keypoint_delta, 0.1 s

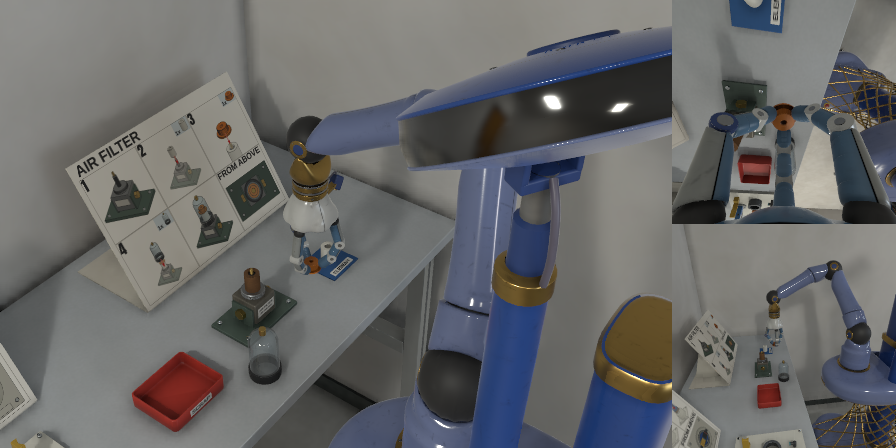R -43 1013 1155, 0 100 -1, 52 -1 -85, 22, tips 0 -18 145, 16 10 146, -17 10 146. Base. Camera 1138, 0 63 78, 100 0 0

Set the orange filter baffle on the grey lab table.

R521542502514501491490501511t500510495i487492493m515492491 B500500500
